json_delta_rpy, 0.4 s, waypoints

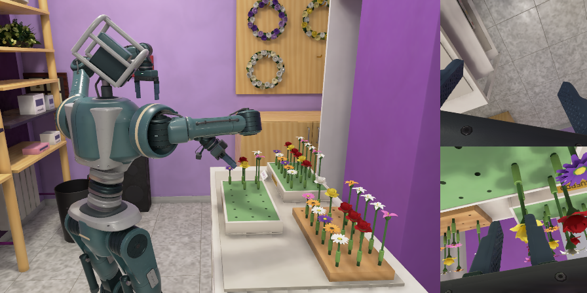R 451 -261 187, 42 -58 -70, 81 59 0, 26. L 374 165 464, 0 0 -100, 0 100 0, 110. Base. Camera -700 -972 639, 80 54 -26, 56 -83 0

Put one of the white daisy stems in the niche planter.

{"right": {"position": {"x": -66.3, "y": -142.3, "z": -7.4}, "rotation": {"roll": 2.3, "pitch": 1.8, "yaw": -0.3}}, "left": {"position": {"x": 0.0, "y": -1.1, "z": 0.6}, "rotation": {"roll": 0.0, "pitch": -0.1, "yaw": 0.0}}, "base": {"forward": 0.0, "left": -0.1, "turn_left": 0.0}}
